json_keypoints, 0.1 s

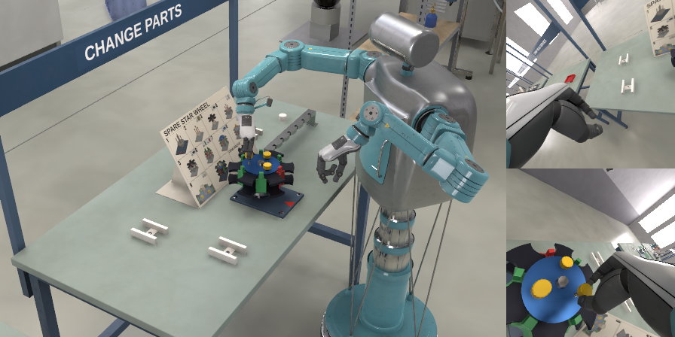R 519 -152 176, 0 -1 -100, 26 97 -1, 12, tips 15 27 124, 15 63 125, 6 45 62. L 402 300 347, 0 0 -100, -100 0 0, 6, tips 15 -32 124, 16 -62 125, 6 -44 74. Base. Camera 1003 1709 1348, -22 -81 -54, -97 25 1
{"right": {"points": [518.1, -151.3, 296.0, 514.5, -167.6, 176.1, 522.7, -136.7, 175.9], "thumb": [14.6, 26.8, 124.1], "index": [15.2, 62.6, 125.5], "middle": [6.4, 45.0, 62.3]}, "left": {"points": [402.2, 299.6, 466.8, 388.9, 299.5, 346.9, 414.8, 299.6, 346.8], "thumb": [15.3, -31.9, 124.2], "index": [15.8, -61.8, 124.9], "middle": [6.2, -43.8, 73.9]}, "base": [0.0, 0.0, 0.000]}

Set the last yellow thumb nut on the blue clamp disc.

{"right": {"points": [517.1, -151.1, 292.0, 515.1, -161.6, 172.0, 520.2, -142.3, 171.9], "thumb": [17.0, 50.1, 116.6], "index": [19.2, 38.9, 116.4], "middle": [6.4, 45.1, 62.4]}, "left": {"points": [402.2, 299.6, 466.8, 388.8, 299.5, 346.8, 414.9, 299.6, 346.7], "thumb": [15.4, -32.3, 124.3], "index": [15.7, -61.8, 124.9], "middle": [6.3, -43.9, 73.3]}}
